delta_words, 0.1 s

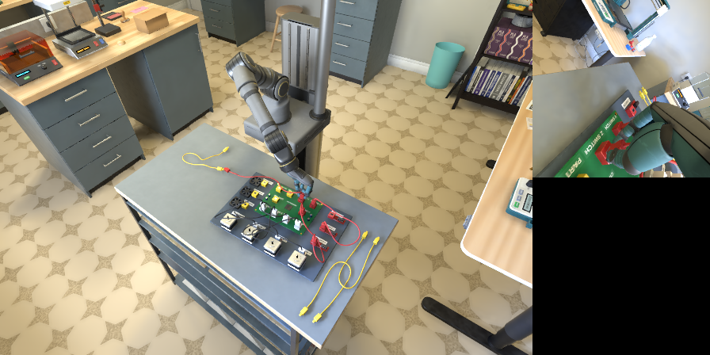R 81 857 708, -8 99 -14, 87 0 -49, 1, tips 11 31 104, 13 51 106, 6 38 52. Base. Camera 1758, -4 73 68, 100 5 0

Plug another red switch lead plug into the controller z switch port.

R left 2 down 9 tipaway 0 close 1t505532483i507467481m500500500 B500500500
